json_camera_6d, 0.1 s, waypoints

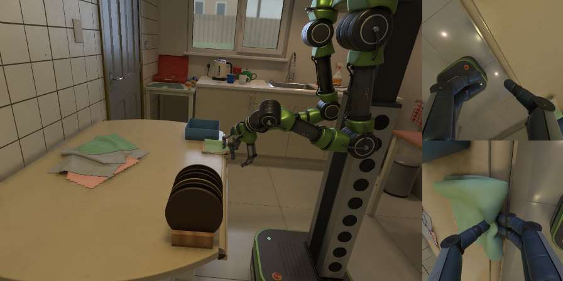R 82 43 1431, -60 76 26, 80 54 27, 4, tips 0 -11 143, 12 10 145, -12 10 145. L 111 75 1027, -17 88 44, -73 -41 54, 40, tips 0 29 146, 12 -28 146, -12 -28 146. Base. Camera 1342, 6 -93 -36
{"right": {"position": [0.082, 0.043, 1.431], "rotation": [-0.065, -0.371, 0.927, 0.797, 0.539, 0.272], "gripper": 0.004, "thumb": [0.000, -0.011, 0.143], "index": [0.012, 0.010, 0.145], "middle": [-0.012, 0.010, 0.145]}, "left": {"position": [0.111, 0.075, 1.027], "rotation": [-0.659, 0.233, -0.715, -0.732, -0.414, 0.541], "gripper": 0.040, "thumb": [0.000, 0.029, 0.146], "index": [0.012, -0.028, 0.146], "middle": [-0.012, -0.028, 0.146]}, "base": [0.000, 0.000, 0.000]}

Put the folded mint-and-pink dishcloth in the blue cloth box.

{"right": {"position": [0.078, 0.010, 1.419], "rotation": [-0.072, -0.373, 0.925, 0.807, 0.523, 0.274], "gripper": 0.000, "thumb": [0.000, 0.006, 0.134], "index": [0.012, -0.004, 0.139], "middle": [-0.012, -0.003, 0.139]}, "left": {"position": [0.111, 0.075, 1.027], "rotation": [-0.668, 0.228, -0.708, -0.724, -0.422, 0.546], "gripper": 0.040, "thumb": [0.000, 0.029, 0.146], "index": [0.012, -0.028, 0.146], "middle": [-0.012, -0.027, 0.146]}, "base": [0.000, 0.000, 0.000]}
